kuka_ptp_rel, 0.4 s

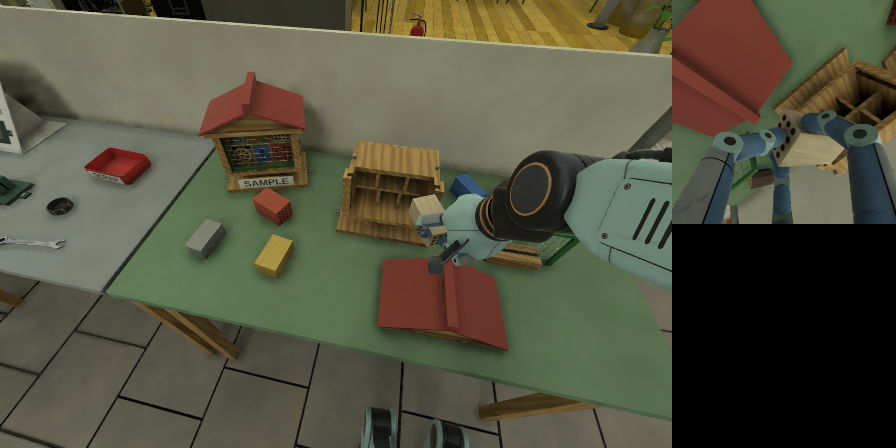R joints -11 -16 129 6 30 -16, 377 90 193, 42 16 -89, 83 33 45, 30, tips 0 -7 143, 28 12 146, -29 13 146. Torso joints 157. Base. Camera 56 224 600, 61 12 -79, 19 -98 0

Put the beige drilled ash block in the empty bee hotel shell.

PTP_REL {A1 -13.49, A2 0.91, A3 -2.76, A4 -25.77, A5 4.56, A6 44.64}
GRIP(14.8)
